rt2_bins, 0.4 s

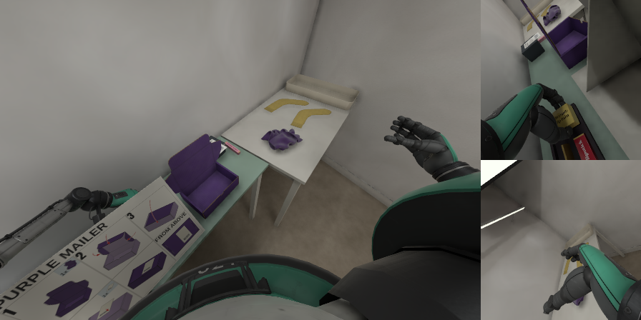R 313 -519 425, 86 51 1, 51 -86 -2, 96, tips 15 -12 123, 21 106 124, 4 106 125, -13 107 122, -28 104 102. L 444 326 54, -11 1 -99, -59 81 7, 39, tips 15 -15 125, 23 -69 126, 6 -69 125, -10 -43 56, -22 -42 51. Base. Camera 76 -19 706, 63 -16 -76, -24 -97 0

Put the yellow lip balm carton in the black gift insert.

0 128 128 128 128 128 128 0 128 128 128 128 128 128 128 128 128 128 128 128 128 128 128 129 128 119 129 135 127 191 128 128 128 128 128 128 128 128 128 128 128 128 128 128 128 128 128 128
